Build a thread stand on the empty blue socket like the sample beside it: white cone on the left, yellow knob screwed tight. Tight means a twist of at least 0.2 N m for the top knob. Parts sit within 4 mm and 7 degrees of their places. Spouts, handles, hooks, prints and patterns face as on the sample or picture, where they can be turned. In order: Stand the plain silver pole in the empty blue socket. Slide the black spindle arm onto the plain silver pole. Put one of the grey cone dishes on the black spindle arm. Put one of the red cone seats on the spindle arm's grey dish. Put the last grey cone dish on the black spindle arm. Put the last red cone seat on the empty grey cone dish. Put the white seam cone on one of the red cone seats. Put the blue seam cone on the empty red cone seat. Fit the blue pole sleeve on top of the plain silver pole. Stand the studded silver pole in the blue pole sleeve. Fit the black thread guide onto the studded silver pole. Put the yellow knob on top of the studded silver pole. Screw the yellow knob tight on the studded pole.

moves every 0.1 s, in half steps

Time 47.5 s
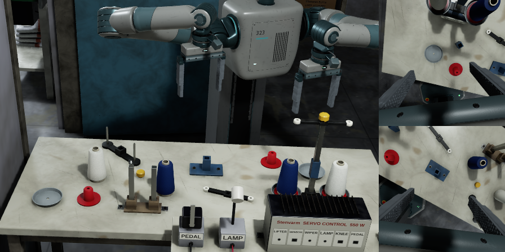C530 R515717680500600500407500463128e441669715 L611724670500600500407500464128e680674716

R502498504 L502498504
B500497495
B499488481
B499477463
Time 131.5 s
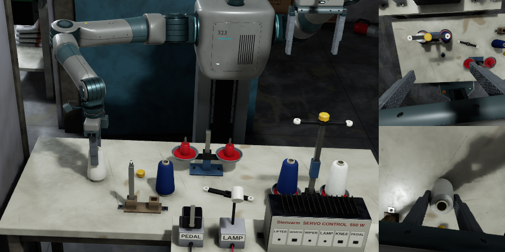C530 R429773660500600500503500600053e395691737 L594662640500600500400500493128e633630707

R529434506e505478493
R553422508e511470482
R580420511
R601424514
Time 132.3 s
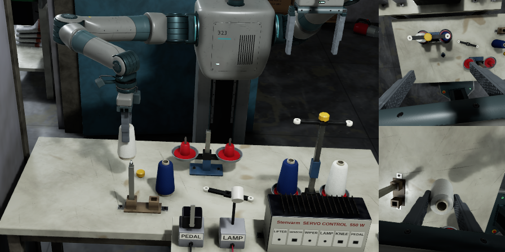C530 R458751664499600500503500600053e400682729 L594662640500600500400500493128e633631707

R622442519
R622442519
R624442518e559454434
R624442518e563450435
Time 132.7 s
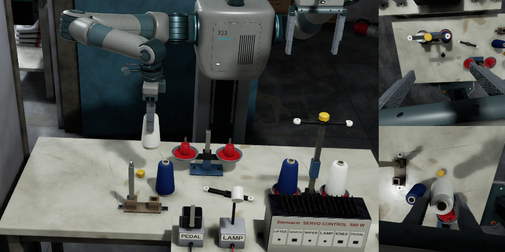C530 R478741666499600500503500600053e409674719 L594662640500600500400500493128e632631707

R624442518e571444436
R622444519e575446437
R624444520501498499500e582446439
R625446519e587448441
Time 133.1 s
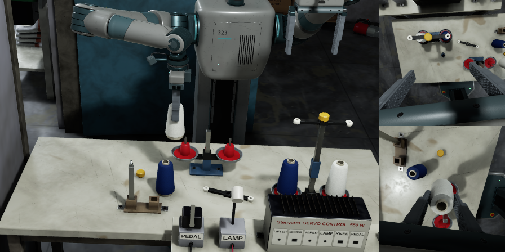C530 R496733669499600500503500600053e421665708 L594662640500600500400500493128e633630707

R627454518e592452441
R628462519e599456443
R631476519e605462443
R634488519
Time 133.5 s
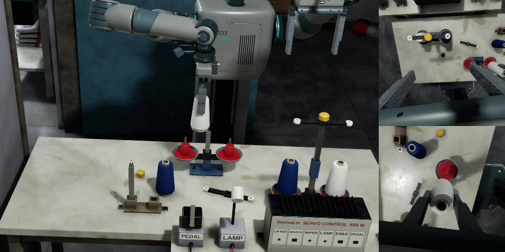C530 R520727672499600500502500600053e437656699 L594662640500600500400500493128e632630707

R634500519
R629510521
R608522518
R583534514e575504467
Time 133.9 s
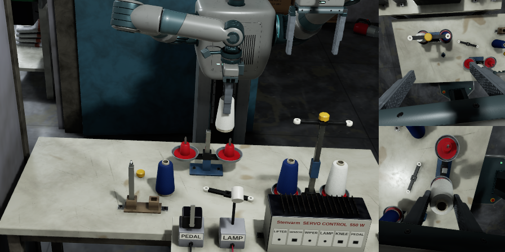C530 R540729675499600500502500600053e456653690 L594662640500600500400500493128e632630707

R549540510e546512477
R524540505
R506528503
hold
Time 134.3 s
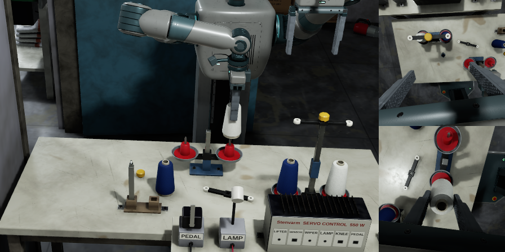C530 R545735675500600500502500600053e462655687 L594662640500600500400500493128e633630707

hold
hold
hold
R500508500
R500518497
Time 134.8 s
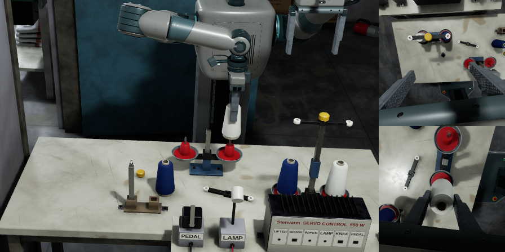C530 R544736675500600500502500600053e461656687 L594662640500600500400500493128e633630707

R500534497
R500546500
R500554503
R500558503
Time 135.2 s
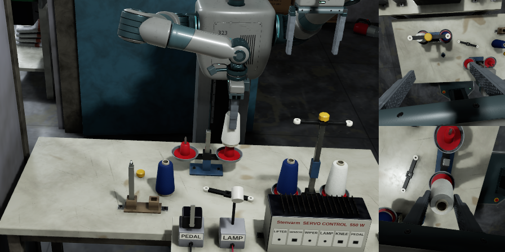C530 R544745675500600500502500600053e462660685 L594662640500600500400500493128e633630707

R500558503
R499556501
R499546501
R500536503e506520492
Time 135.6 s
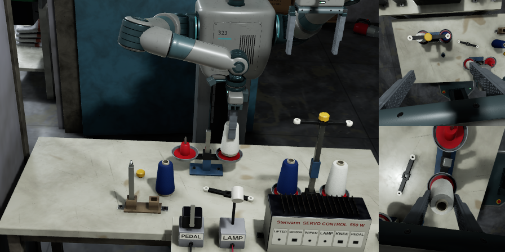C530 R544753675500600500502500600053e462666682 L594662640500600500400500493128e633630707

R500522503
hold
hold
hold
R499498501500500500523
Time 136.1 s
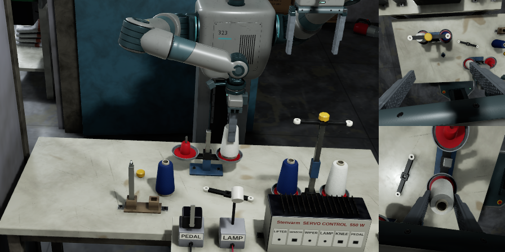C530 R544756675500600500502500600053e463667682 L594662640500600500400500493128e633630707

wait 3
R501498501
hold
hold
R500480503500500500508
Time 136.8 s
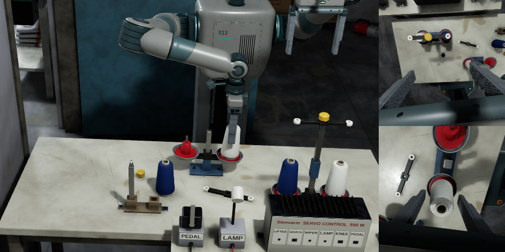C530 R544756675500600500502500600076e463667682 L594662640500600500400500493128e633630707

R500458503
R500428503
R499412501
R488414495
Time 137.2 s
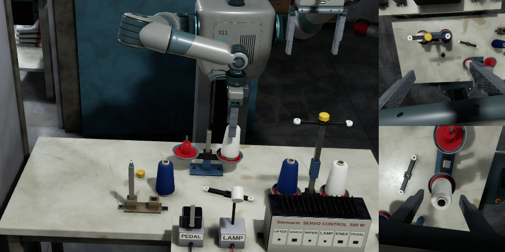C530 R544747675500600500502500600084e462662684 L594662640500600500400500493128e633630707

R471430486
R442456469e451488523
R419480455e432504526
R398502444
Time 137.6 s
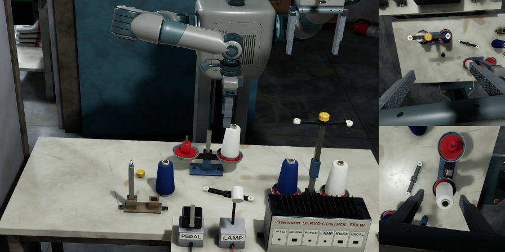C530 R537738670500600500502500600084e454659688 L594662640500600500400500493128e633630707

R391514439
R386522436
R386524436
R386526436e432534529
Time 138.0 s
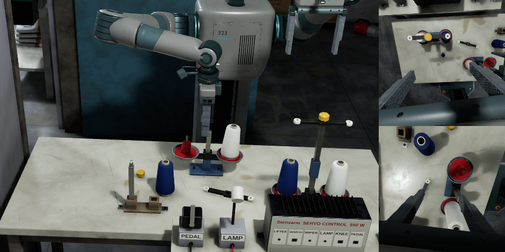C530 R520740661500600501502499600084e440665693 L594662640500600500400500493128e632630707

R387526438
R387530438
R391536439
R404544447
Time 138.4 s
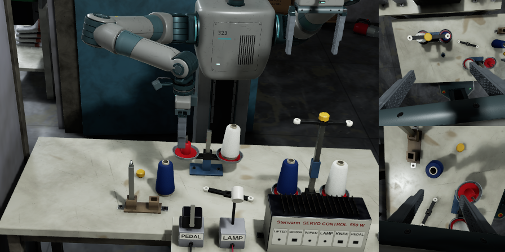C530 R501745650500600501502499600084e430671698 L594662640500600500400500493128e633630707

R424550458
R452552474
R478546488e496518498
R494530497e502510496
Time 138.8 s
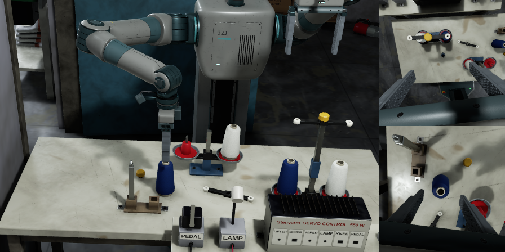C530 R488755643500600501502499600084e426676699 L594662640500600500400500493128e633630707

hold
hold
hold
R501516501
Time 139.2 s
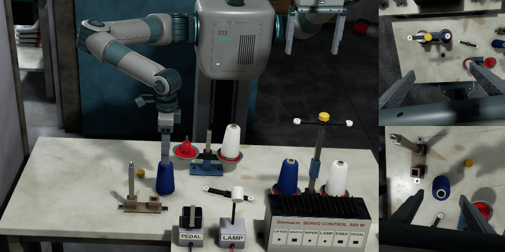C530 R488757643500600500502500600084e426677699 L594662640500600500400500493128e633630707

R501538501497502500500
R501564501
R501578501
R501572501
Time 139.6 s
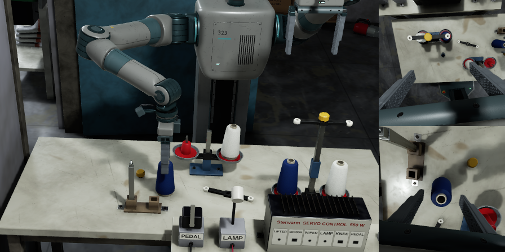C530 R488767642500600500503500600084e426681698 L594662640500600500400500493128e633630707

R503558500
R503532500
hold
R503502503
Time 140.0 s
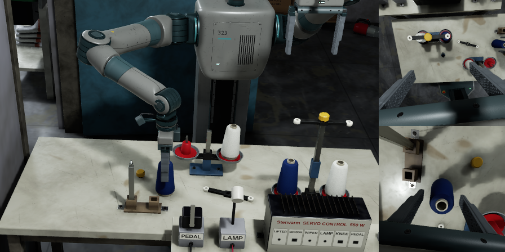C530 R488773642500600499503501600084e426685697 L594662640500600500400500493128e633630707

hold
hold
hold
R501498501500500500464
hold
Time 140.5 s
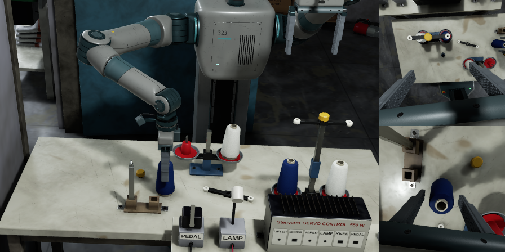C530 R489774642500600499503501600063e426685697 L594662640500600500400500493128e633630707

hold
hold
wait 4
R501478504
R504458507
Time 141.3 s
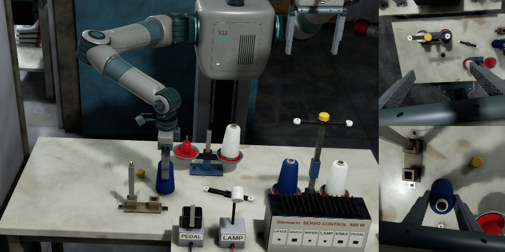C530 R489773642500600500503500600053e426685697 L594662640500600500400500493128e633630707

R510430520e497464508
R518410535e497454511
R527396551e495448515
R532394563e496448517
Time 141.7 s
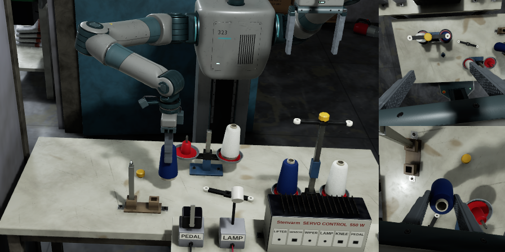C530 R492758648500600499503501600053e425678700 L594662640500600500400500493128e633630707

R536396570e501446516
R539398573
R540398574
R541400579
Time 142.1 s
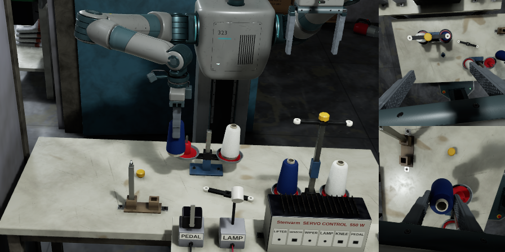C530 R497743658500600499503501600053e424669703 L594662640500600500400500493128e633630707

R544408582
R543422583e517450509
R539454573
R531486561503500500500
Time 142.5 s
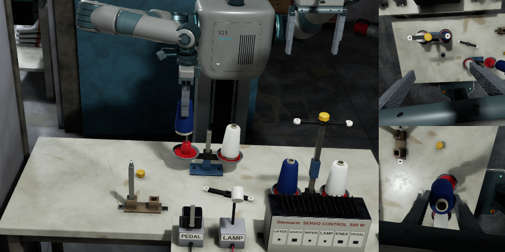C530 R504730673500600499503501600053e425660706 L594662641500600500400500493128e633630707

R521516538
R510530520
R504526507
hold
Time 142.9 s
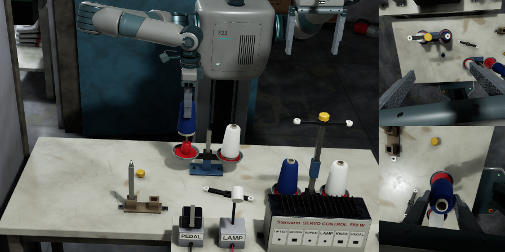C530 R506734676500600500503500600053e426661705 L594662640500600500400500493128e632630707

hold
hold
R503508500
R504520499
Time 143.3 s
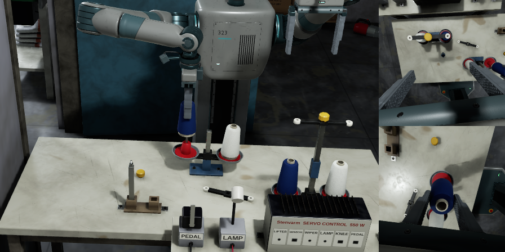C530 R506735676500600500503500600053e426662704 L594662641500600500400500493128e633630707

R501536499
R500544500
R500554503e501524489
R500558503
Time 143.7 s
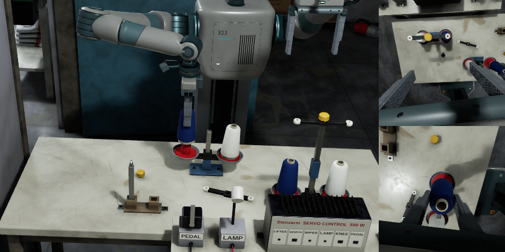C530 R506742675500600500503500600053e426666703 L594662640500600500400500493128e633630707

R500558503
R500554503
R499546501
R500536503
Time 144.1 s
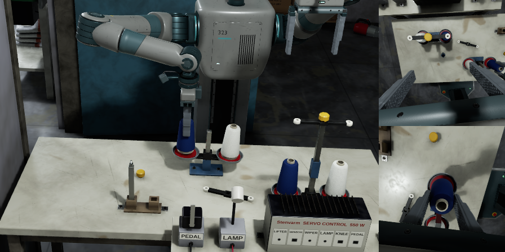C530 R506753675500600500503500600053e426670701 L594662640500600500400500493128e633630707

R501522501
hold
hold
hold
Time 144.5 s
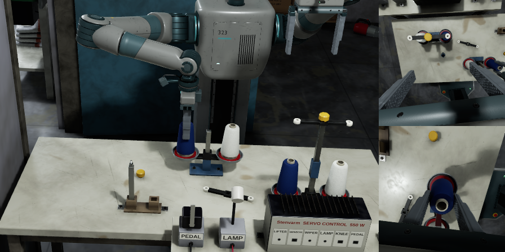C530 R506755675500600500503500600053e426672700 L594662640500600500400500493128e633630707

R500498503500500500523
hold
hold
R503498503
hold
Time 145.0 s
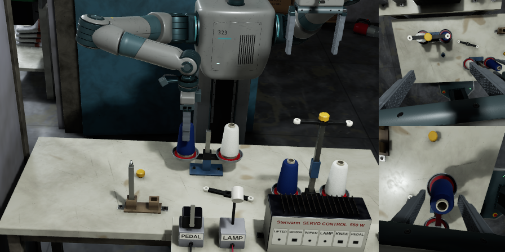C530 R505755676500600500503500600076e426672701 L594662640500600500400500493128e633630707

hold
hold
R501476501
R501454501
R501424501e504458513
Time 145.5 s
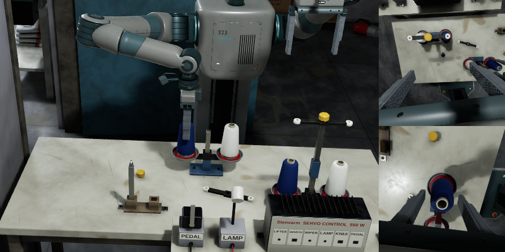C530 R506752675500600500503500600076e426671701 L594662640500600500400500493128e633630707

R506410500
R524412497500504500500
R547430492500510500500
R581456486500520500500
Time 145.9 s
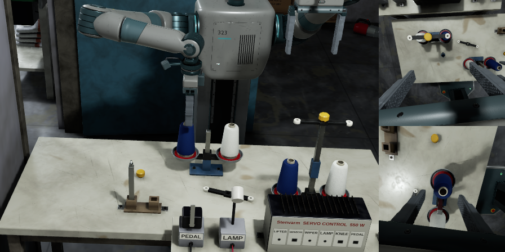C530 R509738675500600500505500600076e428663702 L594661641500600500400500493128e633630707

R609478477499526501500
R629494472500530500500e624472434
R636504471500532500500e633476436
R637510473500534500500
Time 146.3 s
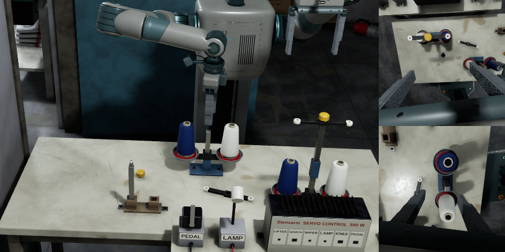C530 R528736670500600500521500598076e447657692 L594662640500600500400500493128e632630707

R639512474499534499500
R637518473499532499500
R636526471499532499500
R629544472499530499500
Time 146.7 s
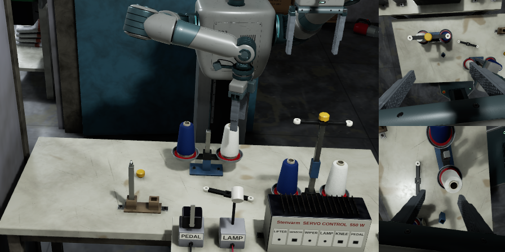C530 R548739666499600501538500593076e470657684 L594662640500600500400500493128e633630707

R625558474497530500500e628530468
R619570476497528500500e626540472
R616574476499528499500e623546478
R613578476499528499500
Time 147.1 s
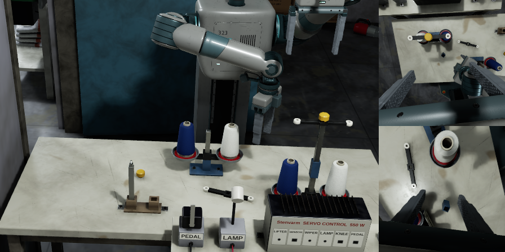C530 R571750661499600501555500584076e491662679 L594662640500600500400500493128e633630707

R609582474499528499500
R599586478499524499500
R583588482497520497500
R554578489496514498500
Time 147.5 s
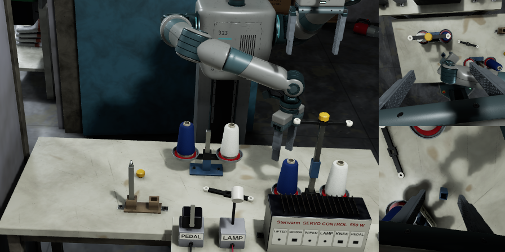C530 R587762657499600501565500576076e510673677 L594662640500600500400500493128e633630707

R527564494
R509538498
R499518499499500499500
hold
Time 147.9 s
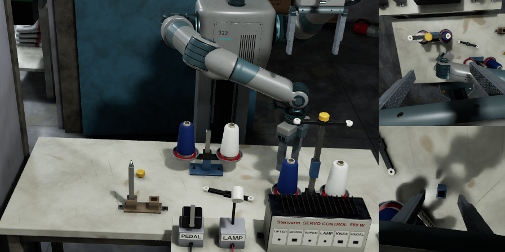C530 R593773656499600500569501572076e515679677 L594662640500600500400500493128e633630708

hold
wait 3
R497498503
R496498501
hold
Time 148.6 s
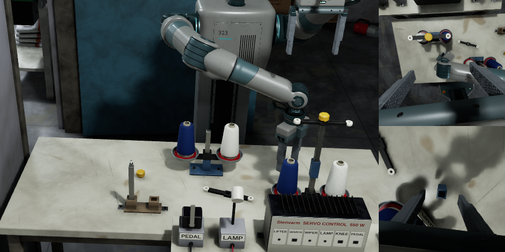C530 R592773656500600500569500573076e514679677 L594662640500600500400500493128e633630707

hold
R497498503
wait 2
R499512501500500500480
R500530500
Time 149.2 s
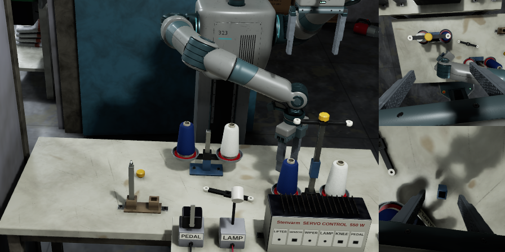C530 R592773656500600500569500573068e514679677 L594662640500600500400500493128e633630707

R501550501501502499500
R501560501
R501556501
R501544501
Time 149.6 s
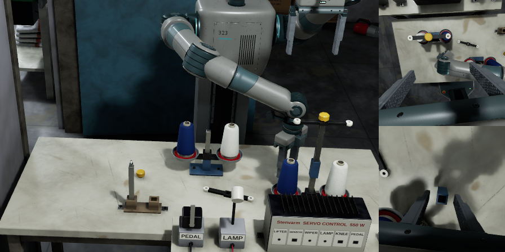C530 R592781656500600500569500572056e515685676 L594662640500600500400500493128e633630707

R500526503
hold
hold
hold
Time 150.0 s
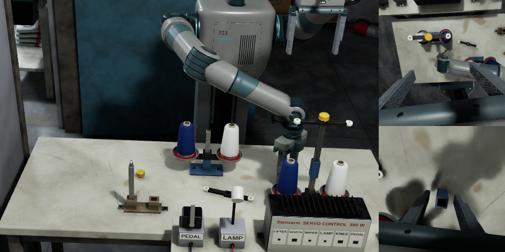C530 R593786656500600500569500572056e516687676 L594662640500600500400500493128e633630708

R499498501500500500460
R499498501500500500460
R499498501500500500460
R499498501500500500476
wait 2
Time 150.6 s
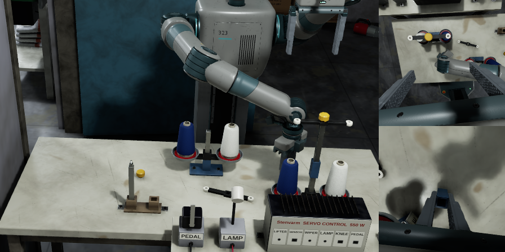C530 R593786656500600500569500572024e516687676 L594662640500600500400500493128e633630707

R497480503
R493458504500498500500
R480426507500494500500
R463404512500488500500
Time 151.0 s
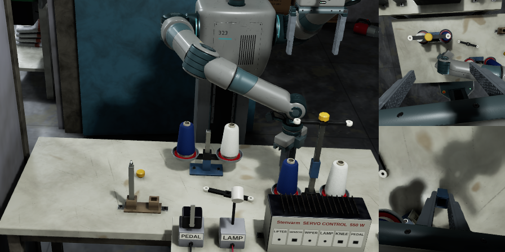C530 R592781656500600500569500573024e514684676 L594662640500600500400500493128e633630707

R444392518500484500500e436422504
R428390522500478500500e422422506
R418394526500476500500
R414396527501474501500
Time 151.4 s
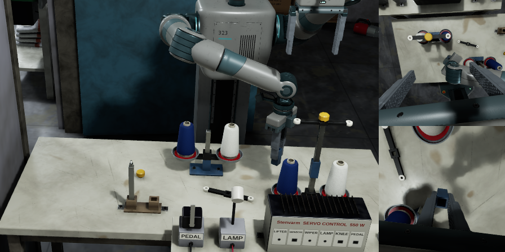C530 R583765659500600500562500579024e501670677 L594662640500600500400500493128e633630707

R414398527501474501500
R414398527501474501500
R414398527501472501500
R412400528501472501500
